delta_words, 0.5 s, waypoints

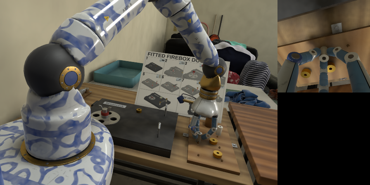R 258 383 629, 0 100 0, 85 0 52, 16, tips 0 -16 147, 14 8 147, -15 8 147. Camera 414, 3 35 93, 100 -9 0

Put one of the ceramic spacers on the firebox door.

R right 1 up 20 close 16t500508496i488493494m510494494
